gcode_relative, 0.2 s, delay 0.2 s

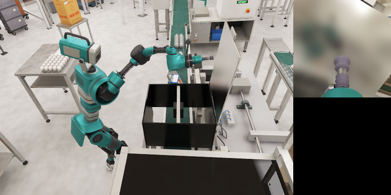R 422 -646 616, 71 -70 12, -59 -49 64, 40. Camera -308 -1147 1159, 41 62 -67, 78 -62 -10

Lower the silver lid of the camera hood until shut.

G91 G1 X14.2 Y-15.0 Z3.7 A0.5 B3.9 C-0.7 S0.0
